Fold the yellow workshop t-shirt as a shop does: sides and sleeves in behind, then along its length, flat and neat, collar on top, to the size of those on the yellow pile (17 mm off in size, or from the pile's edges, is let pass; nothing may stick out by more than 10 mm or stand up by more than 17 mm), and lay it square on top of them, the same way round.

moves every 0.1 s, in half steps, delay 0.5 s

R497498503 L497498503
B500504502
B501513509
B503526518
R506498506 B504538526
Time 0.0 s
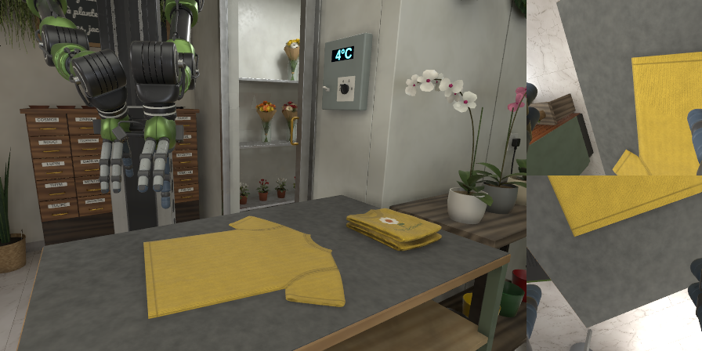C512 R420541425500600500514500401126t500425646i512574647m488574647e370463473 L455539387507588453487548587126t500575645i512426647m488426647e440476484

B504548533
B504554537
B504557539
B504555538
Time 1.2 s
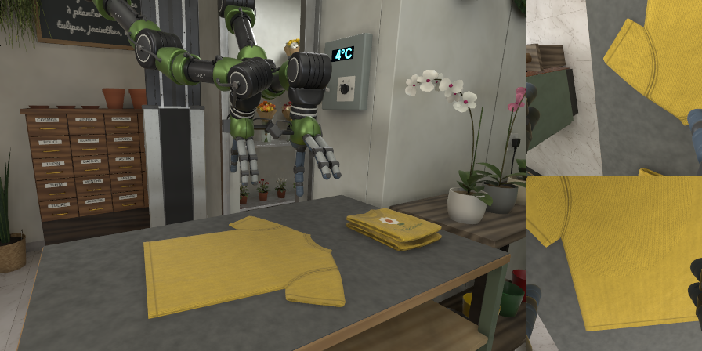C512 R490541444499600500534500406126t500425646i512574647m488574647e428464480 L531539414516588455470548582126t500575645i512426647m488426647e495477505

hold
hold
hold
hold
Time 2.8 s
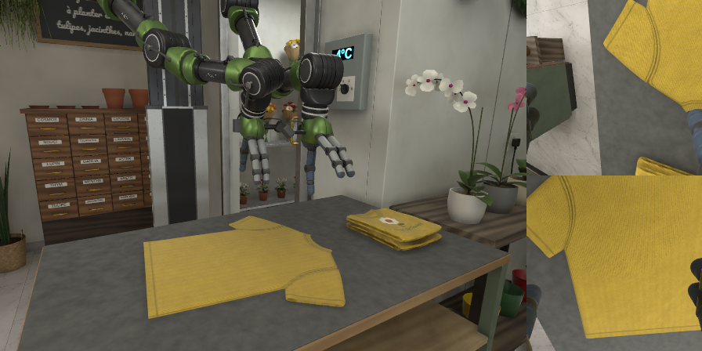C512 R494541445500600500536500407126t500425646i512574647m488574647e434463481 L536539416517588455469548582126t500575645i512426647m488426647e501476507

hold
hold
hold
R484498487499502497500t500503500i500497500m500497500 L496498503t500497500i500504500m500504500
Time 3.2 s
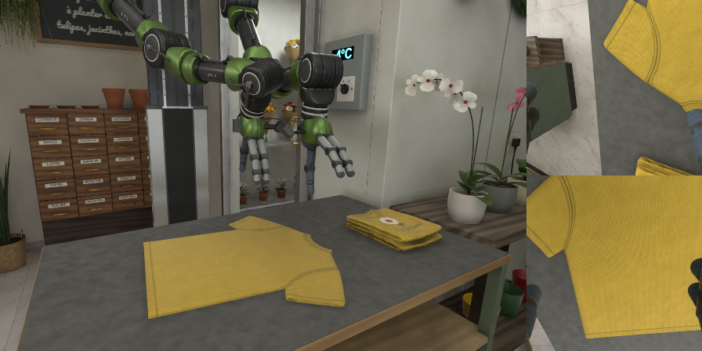C512 R494541445500600500536500407126t500425646i512574647m488574647e434463481 L536539416517588455469548582126t500575645i512426647m488426647e501476507

R475498470499506497500t500511500i500489500m500489500 L496498503500502500500t500488500i500512500m500512500
R467500457498506495500t500512500i500489500m500489500 L494498503498504499500t500488500i500512500m500512500
R465502451498504492500t500511499i500490499m500490499 L494500503498508499500t500489500i500511500m500511500
R468504450497500489500t500511499i500490499m500490499 L493500505497512498500t500489500i500511500m500511500
R472506452497496485500t500511500i500489500m500489500 L490502506497514498500t500489500i500511500m500511500
R475506454495492481500t500512500i500488500m500488500 L488502509495518497500t500489500i500511500m500511500
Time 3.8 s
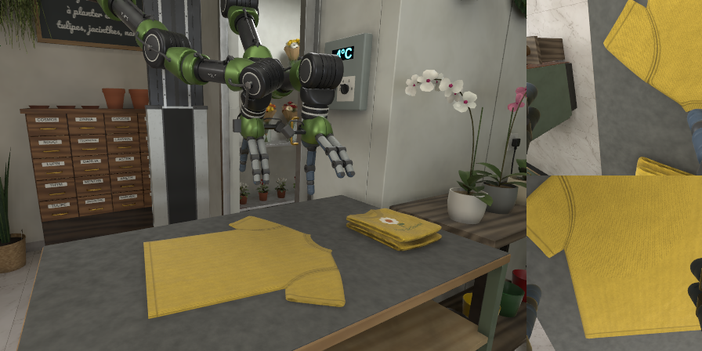C512 R494541445500600500536500407126t500426646i512573647m488573647e434463481 L536539416517588455469548582126t500574646i512427647m488427647e501476507

R479508456492488477500t500512500i500487500m500487500 L487502511495520497500t500489500i500511500m500511500
R482506458491484475500t500512500i500488500m500488500 L486504513493524496500t500489500i500511500m500511500
R485506462489480474500t500512500i500488500m500488500 L483504514493526496500t500489500i500511500m500511500
R486506463488476473500t500512500i500488500m500488500 L482504515493530496500t500489500i500512500m500512500
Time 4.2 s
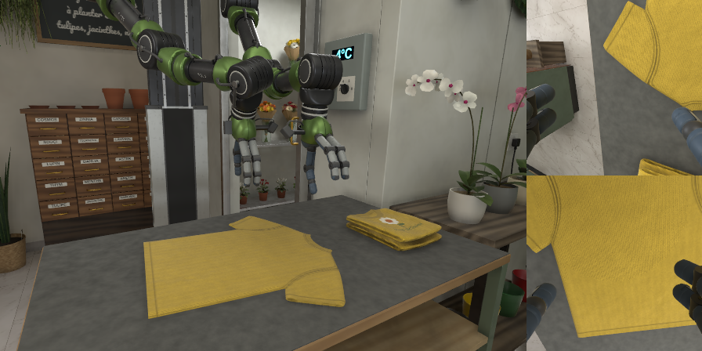C512 R490542438504600499533498406100t500441645i512558647m488558647e431464478 L535540416516587454472549583099t500559646i512443647m488443647e500477508

R487504465486474472500t500512500i500488500m500488500 L481504517494532494500t500488500i500512500m500512500
R487504470484472471500t500504500i500497500m500497500 L481504517494532494500t500497499i500503499m500503499
R488500473484470471500t500515497i500489498m500489498 L481504522494532494500t500486497i500511498m500511498
R488500477483468472500t500503500i500498500m500498500 L479502521494532494500t500497499i500502499m500502499
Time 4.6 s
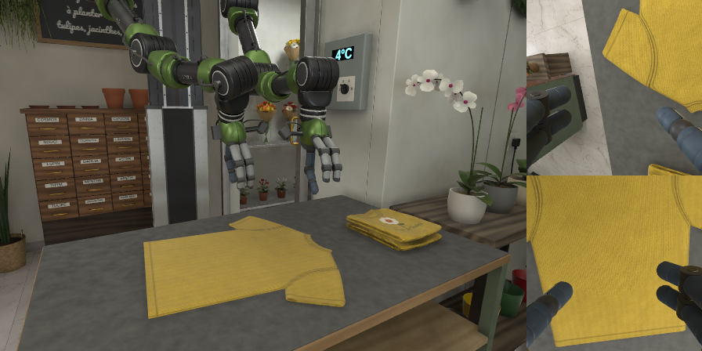C512 R487543430515599497538491408070t500456645i512543646m488543646e426467476 L534540417512586450481551584072t500545646i512456647m488456647e499480511

R487496479482468474500t500514496i500489498m500489498 L479502525495532493500t500486497i500511498m500511498
R488496484482466474500t500496501i500500501m500500501 L481502526495532493500t500501501i500500501m500500501
R486496488483466477500 L480502528495532493500t500492498i500506499m500506499
R486494492483466477500 L480500528495532493500t500505502i500497501m500497501
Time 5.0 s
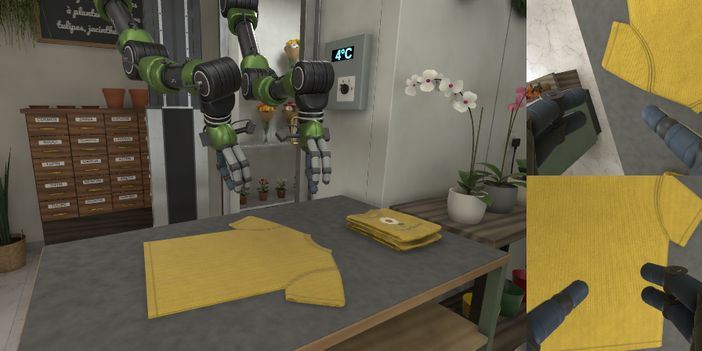C512 R486544424530595494548479415045t500469646i512531647m488531647e420472477 L531541419505584446496554584047t500533646i512469647m488469647e497484516

R486492497482464479500i500502500m500502500 L481500531498532492500
R485492498481464480500 L481500531498532492500
R483492502480462482500 L480500532498532492500
R484492505480462482500 L482500533498532492500
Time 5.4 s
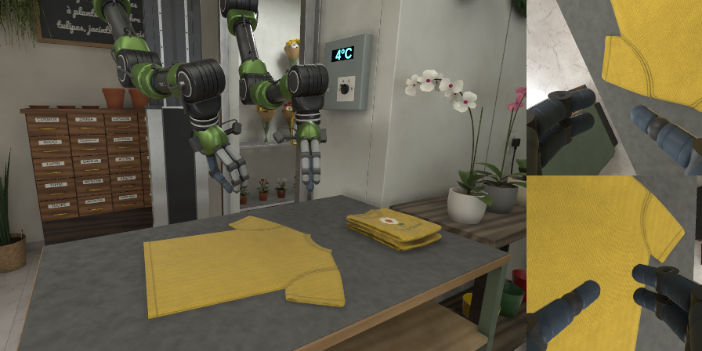C512 R485544420545589492557464426027t500479643i512523646m488523646e415477479 L528542422498582443512557582030t500523644i512476645m488476645e495487521

R483490509479460484500 L481500535498532492500t500501500
R484490512479460484500 L482500536498532492500
R482490515478460486500 L481500538499532490500
R480490519477460487500 L482500540499532490500
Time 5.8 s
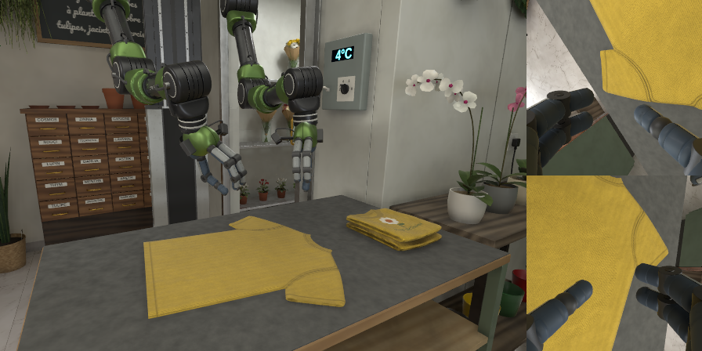C512 R483543419557582494565451442037t500472645i512527646m488527646e410481481 L525542427492581442529557577036t500527645i512474646m488474646e493490526

R481490522479458488500 L482498540500530488500
R480492523478458490500 L482498540501530489500
R481492526478458490500 L482498540501532489500
R479492530477456492500 L479498541501532489500
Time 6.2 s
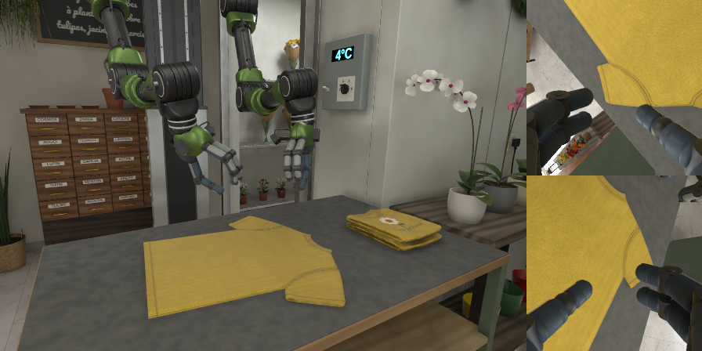C512 R481542420565576499570439463038t500472645i512527646m488527646e406485484 L522542432485581443544557570037t500528646i512473646m488473646e491493532

R479492530477456492500 L477498542501534489500
R478492531478456495500 L472496542501534489500
R475494532477456496500 L468494542502536488500
R474492534477456496500 L466494541502536488500
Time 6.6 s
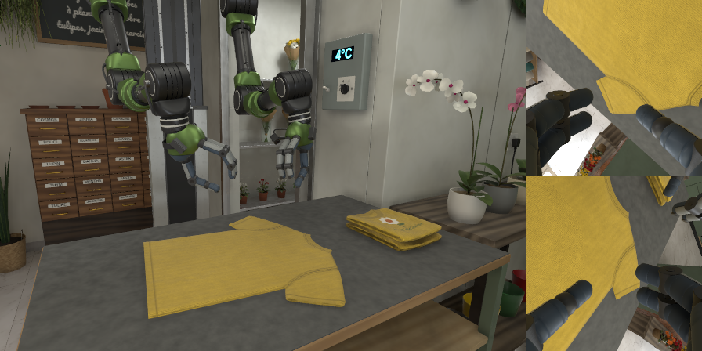C512 R479540423570571505571431486038t500472645i512527646m488527646e402488488 L519542438481582446558554561038t500528646i512473646m488473646e489496538

R472494535476456498500 L462496540504536489500
R470494534476456498500 L460494539504538489500
R468494533477456501500 L459494541504538489500
R466494532476454503500 L457492540502540488500
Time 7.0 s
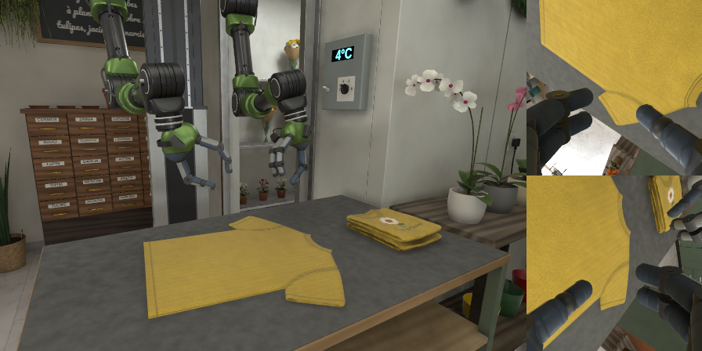C512 R475539428570570514568428514038t500472645i512527646m488527646e398492494 L516542445476584451573549548038t500528646i512473646m488473646e486498545

R463494530476456503500 L456494542503540486500
R461496529475456504500 L456492542503540486500
R459496528475456504500 L457492545503540486500
R458494527476456507500 L457490545505540487500
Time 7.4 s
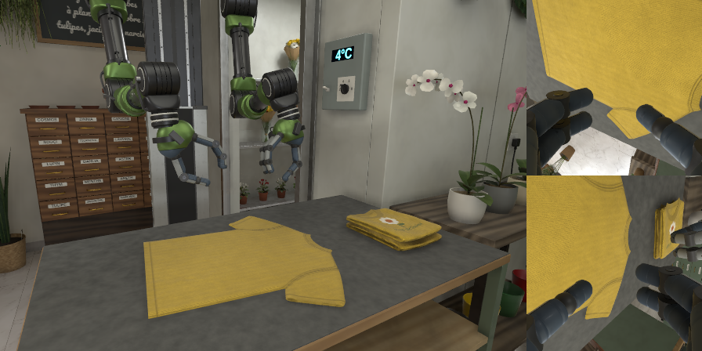C512 R471538432567571521562430536038t500472645i512527646m488527646e395494498 L510542450472586458583544536038t500528646i512473646m488473646e484499549

R458494527476456507500 L459490546506542485500
R455494523475456509500 L459490546506542485500
R453494522475458509500 L461488545504542484500
R452492521474458511500 L465486547504542484500
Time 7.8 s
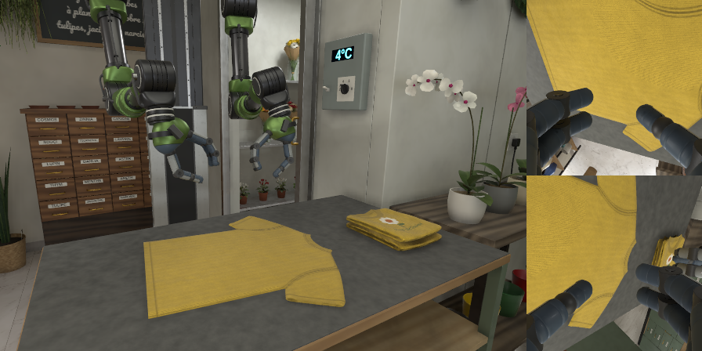C512 R466538437561575527551437559038t500472645i512527646m488527646e392496503 L504541457471589465591537518038t500528646i512473646m488473646e481500555

R451492519474458511500 L468486546504540484500
R449492518474458513500 L469484547505540482500
R450490516473458515500 L471484548505540482500
R448488515473460515500 L476482548505540482500
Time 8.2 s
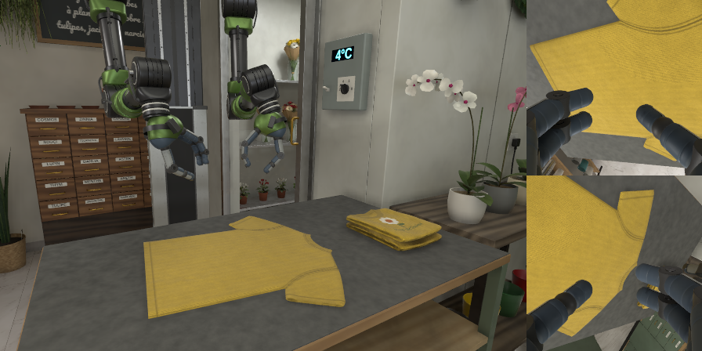C512 R459537441551581530537448577038t500472645i512527646m488527646e388498508 L497540463471592475596529498038t500528646i512473646m488473646e479501561

R448486512472460517500 L480482548505540482500
R447484509474462518500 L483480548505538482500
R446482507473462519500 L485480547505538482500
R447480505473462519500 L490478547505536482500
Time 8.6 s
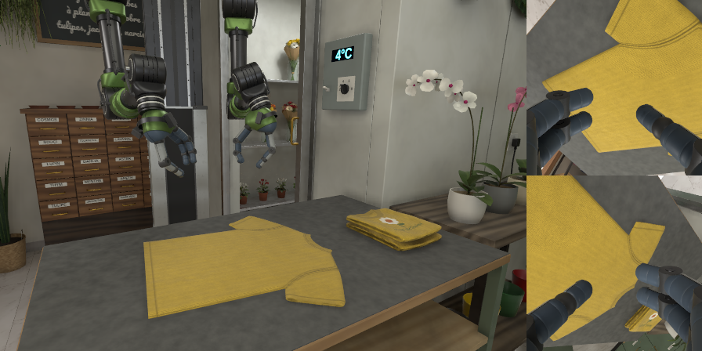C512 R451536443540587528520462590038t500472645i512527646m488527646e385500513 L492538471475595483595521477038t500528646i512473646m488473646e478501567

R447480505473464519500 L493478546505534482500
R451480505476466519500 L495478543505532482500
R455480503479470518500 L495480538504530484500
R461482501481474517500 L496482532503526486500
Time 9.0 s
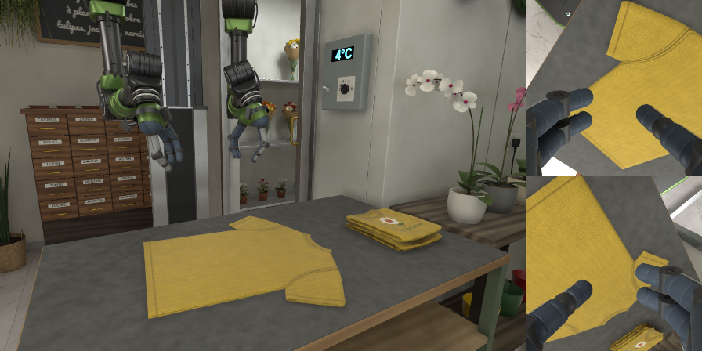C512 R443535445526594522502476597038t500472645i512527646m488527646e381501518 L489535478481598491589513457038t500528646i512473646m488473646e477501574

R465482501483478514500 L499484527502522488500
R472484501487484511500 L499486522501518489500
R477486501490486510500 L499488518502514492500
R484490500492490507500 L497492514501510494500
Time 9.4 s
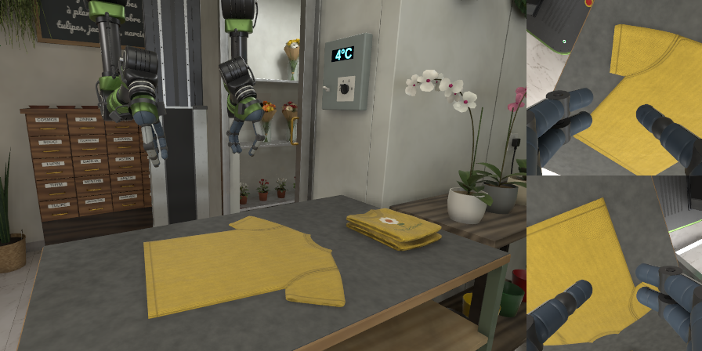C512 R434532445513598512484490598038t500472645i512527646m488527646e377501523 L488532485490599496581506441038t500528646i512473646m488473646e478500580

R488494500 L497494510
R495496502496496503500 L499496506502504497500
R496496503 L500496504501502498500
hold
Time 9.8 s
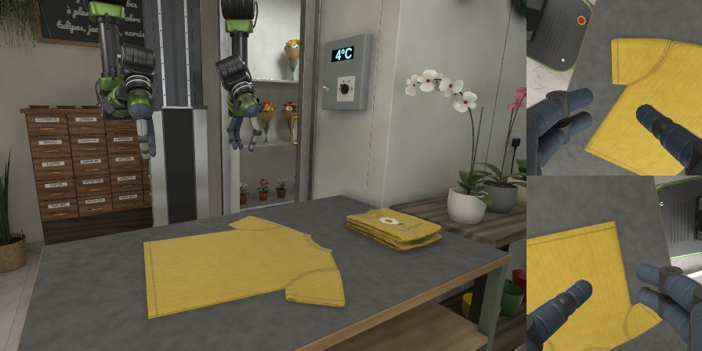C512 R428529445504600504472497596038t500472645i512527646m488527646e375501527 L487529489497600499573501431038t500528646i512473646m488473646e478500584

hold
hold
hold
hold
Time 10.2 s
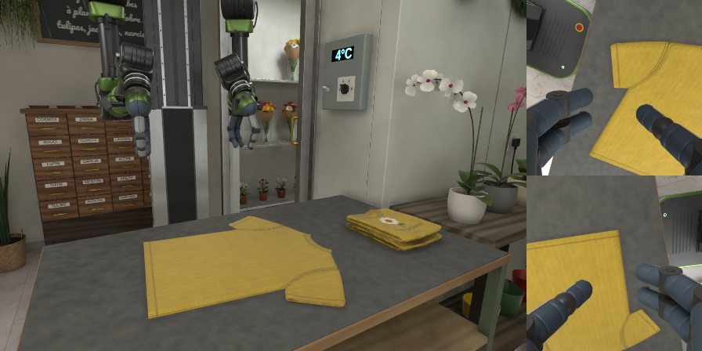C512 R426528445501600500468500595038t500472645i512527646m488527646e374501528 L487528491500600500570500428038t500528646i512473646m488473646e479499586

hold
R500498504 L498498503
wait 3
L500500504
R499506502e500506500 L501506503e499506502
R499516502e500516500 L499516502e500516500
R499530502e500532500 L499530502e500532500
R499544502e500546500 L499544502e500544500
R499558502e499554502 L499558502e501552503
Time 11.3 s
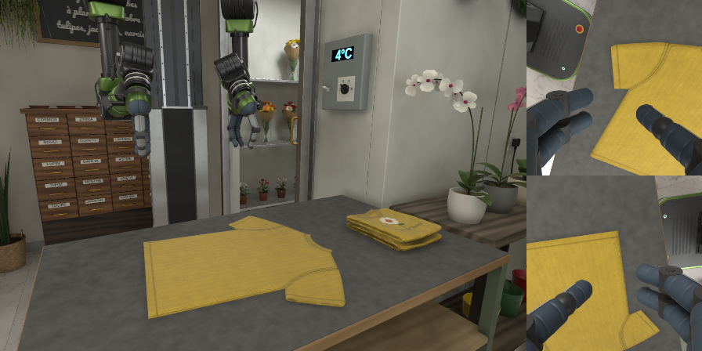C512 R426528445500600500467500595038t500472645i512527646m488527646e374501528 L487528491500600500569500428038t500528646i512473646m488473646e479499586

R499566502e498556503 L499566502e500556504
R499564502e499556502 L499564502e500556504
R498560503e499556502 L499560502e501556503
R498556503e500556500 L498556503e499556502
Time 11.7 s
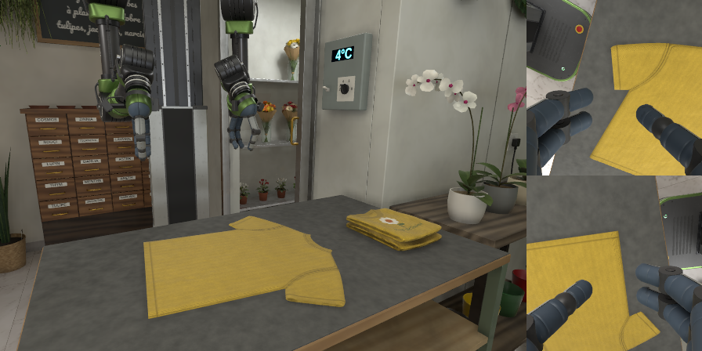C512 R426530445500600500467500595038t500472645i512527646m488527646e374503528 L487530491500600500569500428038t500528646i512473646m488473646e479501586

R498556503e500556500 L498556503e499556502
R499554502e500556500 L498554503e500556500
R499556502e500556500 L499556502e500556500
R499552502e501556498 L499554502e500556500
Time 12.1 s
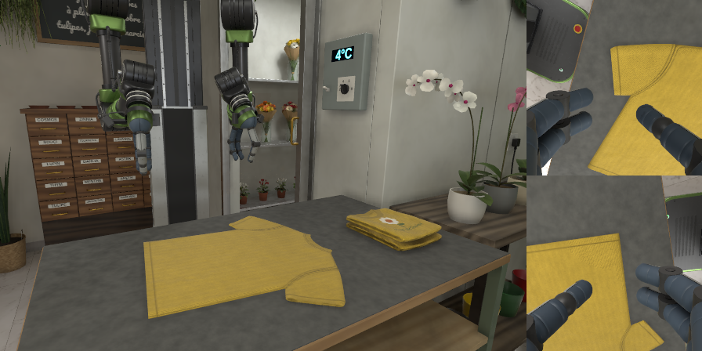C512 R426540445500600500467500595038t500472645i512527646m488527646e374511529 L487540491500600500569500428038t500528646i512473646m488473646e479509586

R499554502e500556500 L499554502e500556500
R499554502e500556500 L501554503e500556500
R499554502e500556500 L501552503e500556500
R499554502e500556500 L499554502e500556500
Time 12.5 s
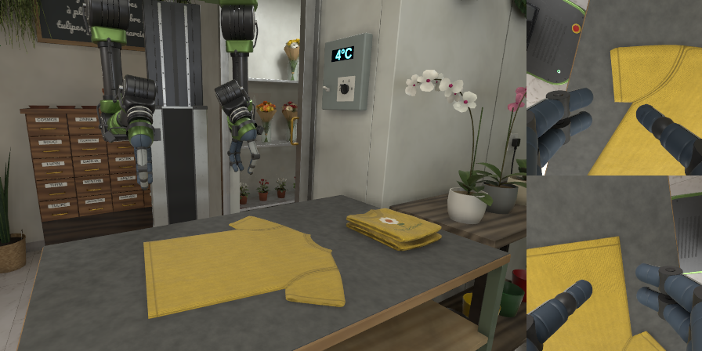C512 R426549445500600500467500595038t500472645i512527646m488527646e374520529 L487549492500600500569500428038t500528646i512473646m488473646e479518587

R499552502e500556500 L499552502e500556500
R499554502e500556500 L499554502e500556500
R499552502e501556498 L499554502e500556500
R499548502e501556498 L499548502e499558497
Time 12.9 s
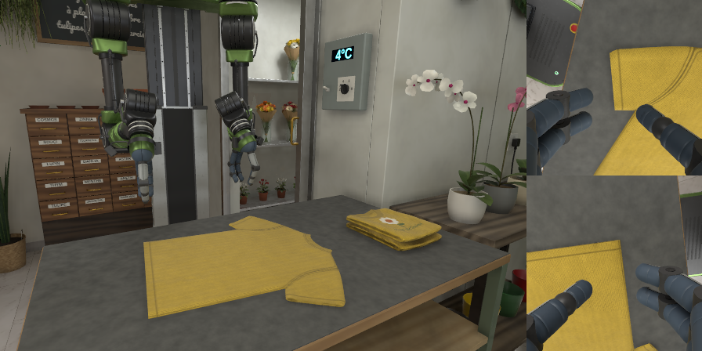C512 R426557445500600500467500595038t500472645i512527646m488527646e374529529 L487557492500600500569500428038t500528646i512473646m488473646e479527587

R499536502e502550497 L499536502e500552496
L499520502
hold
hold
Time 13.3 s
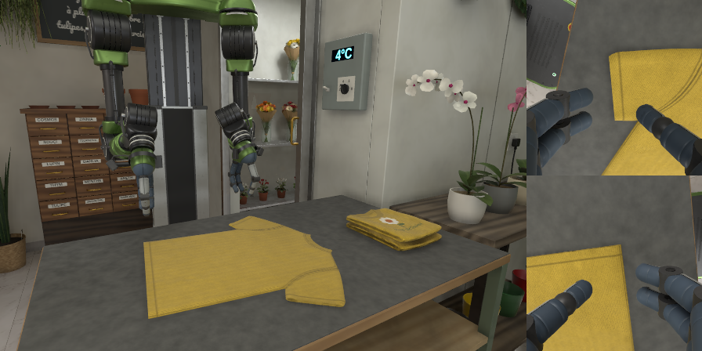C512 R426566445500600500467500595038t500472645i512527646m488527646e374538529 L487566492500600500569500428038t500528646i512473646m488473646e479535587

hold
R501504503 L499504502
R501510503 L502508501
R502518501 L503518499
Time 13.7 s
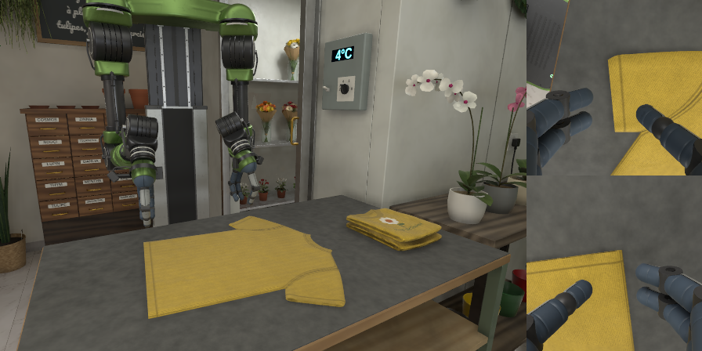C512 R426572445500600500467500595038t500472645i512527646m488527646e374546528 L487572492500600500569500428038t500528646i512473646m488473646e479544586

R503524502 L504524500
R503532502 L505532498
R503536502 L505536498
R503538502 L506538497
R503540502500498500500 L505538498
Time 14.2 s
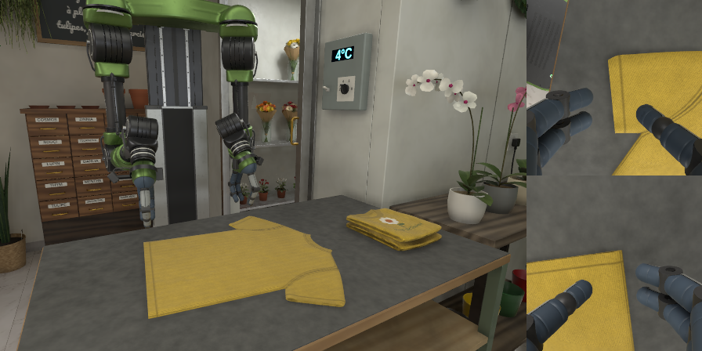C512 R426573445500600500467500595038t500472645i512527646m488527646e374546528 L487573492500600500569500428038t500528646i512473646m488473646e479544586

R505538503 L505538498
R504536500 L505534498
R503528502 L504528497
R502520501 L503518499
